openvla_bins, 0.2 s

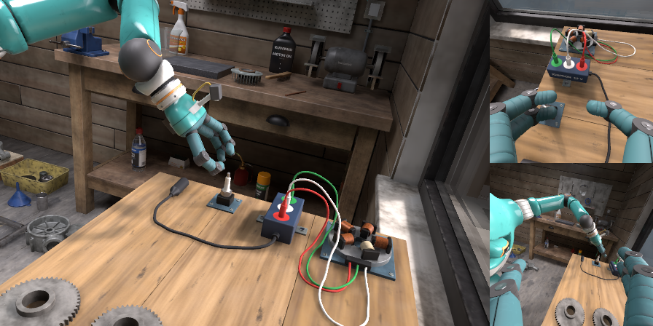R -292 -20 296, 11 -31 95, 99 -8 -14, 126, tips 0 -75 146, 12 74 147, -12 74 147. L -35 1 692, 60 75 27, -15 44 -89, 36, tips 0 28 129, 12 -26 130, -12 -26 131. Base. Camera 398, 14 -91 -40

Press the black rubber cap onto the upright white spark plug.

128 128 128 128 128 128 255 128 128 128 128 128 128 128 128 128 114 122 137 129 136 156 73 128 128 128 128 128 128 128 128 128 128 128 128
